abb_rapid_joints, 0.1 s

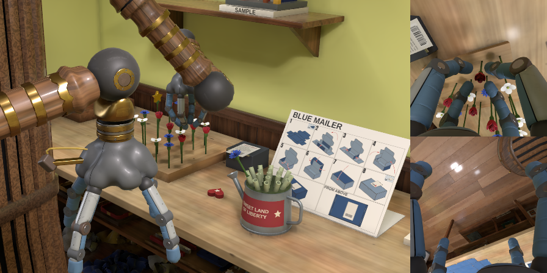R joints 66 61 -97 130 63 -103 -27, 497 -233 327, 0 0 -100, 0 100 0, 195, tips 0 -110 179, 109 0 179, 0 109 179, -109 0 179. L joints 21 42 101 117 -39 -104 -32, 78 691 201, 5 3 -100, 25 -97 -1, 36, tips 0 28 179, 28 0 179, 0 -28 179, -28 0 179. Torso joints 581. Camera 1037 -911 816, -46 82 -34, 87 49 2
T_ROB_R: MoveAbsJ [66.0,60.7,-97.4,130.2,62.6,-103.2,-27.2], vmax, fine, tool0;
T_ROB_R: g_MoveTo 195.4;
T_ROB_R: Set_thumb [0.0,-109.6,178.9];
T_ROB_R: Set_index [109.4,0.0,179.0];
T_ROB_R: Set_middle [0.0,109.4,179.0];
T_ROB_R: Set_ring [-109.4,0.0,179.0];
T_ROB_L: MoveAbsJ [20.8,42.0,101.1,117.0,-38.8,-104.1,-31.8], vmax, fine, tool0;
T_ROB_L: g_MoveTo 36.1;
T_ROB_L: Set_thumb [0.0,27.8,178.8];
T_ROB_L: Set_index [27.5,0.1,179.1];
T_ROB_L: Set_middle [0.0,-27.9,178.9];
T_ROB_L: Set_ring [-28.3,0.3,178.7];
Set_torso [580.9];

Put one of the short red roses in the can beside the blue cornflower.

T_ROB_R: MoveAbsJ [66.0,60.7,-97.5,130.0,62.5,-103.2,-27.2], vmax, fine, tool0;
T_ROB_L: MoveAbsJ [25.9,41.4,98.4,112.2,-41.1,-101.8,-27.8], vmax, fine, tool0;
T_ROB_L: g_MoveTo 36.3;
T_ROB_L: Set_index [27.4,0.1,179.1];
T_ROB_L: Set_middle [0.0,-27.7,178.9];
T_ROB_L: Set_ring [-28.9,0.3,178.7];
